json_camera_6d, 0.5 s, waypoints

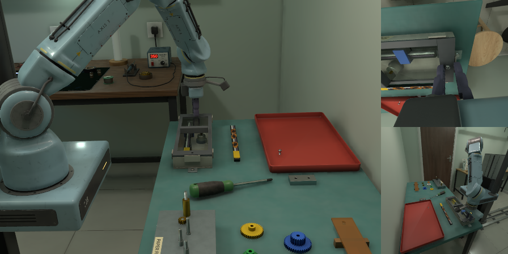R 18 -48 1309, 4 93 38, -12 -37 92, 17. Base. Camera 498, -5 -93 -37
{"arm": {"position": [0.018, -0.048, 1.309], "rotation": [-0.992, 0.084, -0.094, -0.118, -0.369, 0.922], "gripper": 0.017}, "base": [0.000, 0.000, 0.000]}

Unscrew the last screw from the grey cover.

{"arm": {"position": [0.010, -0.048, 1.312], "rotation": [-0.470, -0.310, 0.826, 0.882, -0.212, 0.422], "gripper": 0.017}, "base": [0.000, 0.000, 0.000]}
